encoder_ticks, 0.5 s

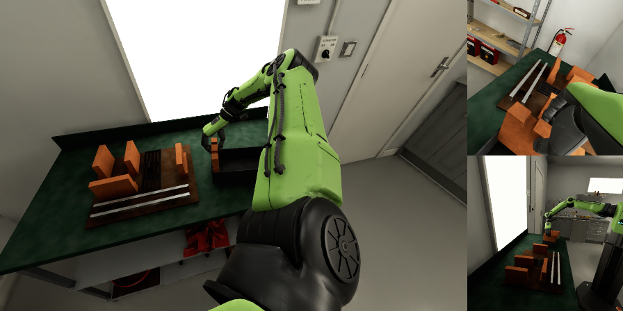R joints -50 111 67 57 81, 430 -510 159, -7 13 -99, 72 69 4, 19, tips 16 30 124, 21 65 126, 4 63 125, -13 60 122. Torso joints 748. Base. Head -60 45. Camera 91 -72 666, 35 -62 -70, -87 -49 0
1474,3310,2806,2698,2971,19,16,30,124,21,65,126,4,63,125,-13,60,122,748,0,0,2048,1361,2557

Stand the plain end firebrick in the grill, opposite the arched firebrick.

1473,3310,2808,2694,2969,4,16,59,112,20,50,122,4,55,122,-12,55,120,706,0,0,2048,1361,2557
